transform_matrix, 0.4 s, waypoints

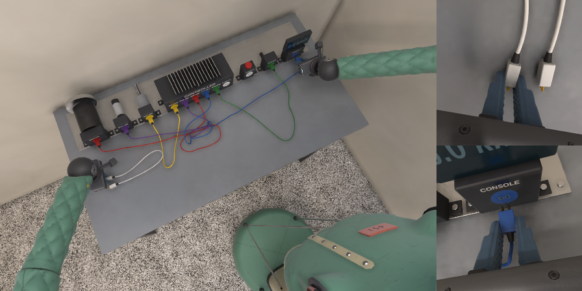R 779 -399 43, 69 -2 -72, -2 -100 0, 17. L 678 582 13, 0 0 -100, -99 16 0, 12. Base. Camera 320 257 1141, 24 -13 -96, -45 -89 1
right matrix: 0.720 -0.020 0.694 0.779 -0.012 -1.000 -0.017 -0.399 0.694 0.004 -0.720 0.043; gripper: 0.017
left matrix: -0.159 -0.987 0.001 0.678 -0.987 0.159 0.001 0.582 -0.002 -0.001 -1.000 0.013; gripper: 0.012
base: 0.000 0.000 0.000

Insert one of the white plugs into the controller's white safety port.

right matrix: 0.720 -0.020 0.694 0.793 -0.012 -1.000 -0.017 -0.400 0.694 0.004 -0.720 0.043; gripper: 0.000
left gripper: 0.000
